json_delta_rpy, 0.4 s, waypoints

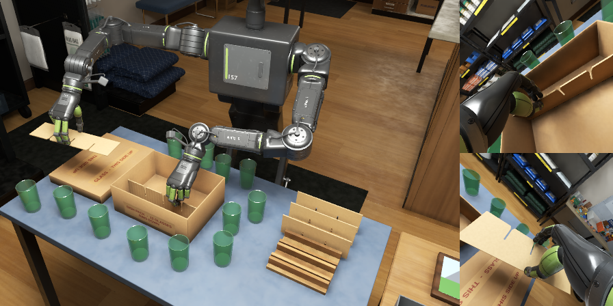R 478 -472 222, 3 0 -100, 100 2 2, 61, tips 15 8 125, 23 83 126, 6 85 125, -10 41 58, -22 41 53. L 506 -95 86, 9 -2 -100, -98 16 -9, 5, tips 15 -37 125, 24 -57 125, 6 -57 125, -10 -41 62, -21 -38 57. Base. Camera 1361 344 981, -77 -24 -60, -32 95 3

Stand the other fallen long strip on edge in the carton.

{"right": {"position": {"x": -0.1, "y": 0.1, "z": 0.1}, "grip": 0.60, "thumb": {"thumb_x": 0.0, "thumb_y": 2.4, "thumb_z": 0.0}, "index": {"index_x": 0.1, "index_y": 0.3, "index_z": 0.0}, "middle": {"middle_x": 0.0, "middle_y": -1.9, "middle_z": 0.5}, "ring": {"ring_x": -0.2, "ring_y": -0.6, "ring_z": 0.6}, "little": {"little_x": 0.3, "little_y": 0.0, "little_z": -0.1}}, "left": {"position": {"x": -0.1, "y": 0.0, "z": 7.3}, "grip": 0.05, "thumb": {"thumb_x": 0.0, "thumb_y": -0.1, "thumb_z": 0.0}, "index": {"index_x": 0.6, "index_y": -0.1, "index_z": 0.0}, "middle": {"middle_x": -0.5, "middle_y": 0.1, "middle_z": 0.0}, "ring": {"ring_x": 0.0, "ring_y": 1.0, "ring_z": 3.7}, "little": {"little_x": -0.2, "little_y": -0.4, "little_z": 1.4}}, "base": {"forward": 0.0, "left": 0.1, "turn_left": 0.0}}
